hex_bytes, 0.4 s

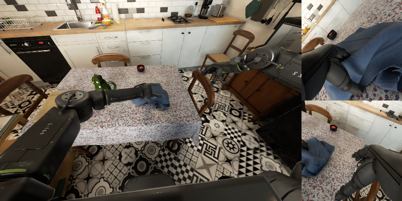R 284 313 418, -39 92 -4, -11 -1 99, 81, tips 13 -10 103, 18 89 104, 3 90 105, -11 90 102, -24 88 86. L -13 524 483, 0 100 10, 0 10 -100, 66, tips 13 0 105, 18 -78 105, 3 -79 105, -10 -79 102, -23 -80 90. Base. Head -6 49. Camera 533, 0 75 66, 100 0 0

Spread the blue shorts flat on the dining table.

8008008008008008000008008008008008008008008008008008008008008008007FC80182F8008008002C5800800800800800800800800800800800800800800800800800800800800
